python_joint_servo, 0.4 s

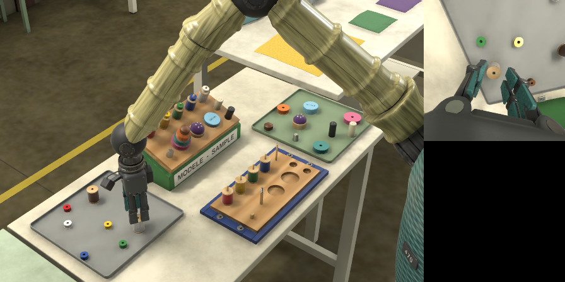R joints 136 16 -11 102 -7 -33 -19, 721 -442 75, -1 0 -100, 10 -99 0, 41. Torso joints 658. Base. Camera 794 785 1204, -18 -78 -60, -98 22 0
arm.servo_j([2.378, 0.277, -0.190, 1.772, -0.127, -0.578, -0.325])
arm.gripper.move(0.041)
torso.move(0.658)
base.move(0.000, 0.000, 0.000)

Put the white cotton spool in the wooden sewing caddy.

arm.servo_j([2.340, 0.282, -0.183, 1.770, -0.127, -0.543, -0.324])
base.move(0.000, 0.000, -0.001)
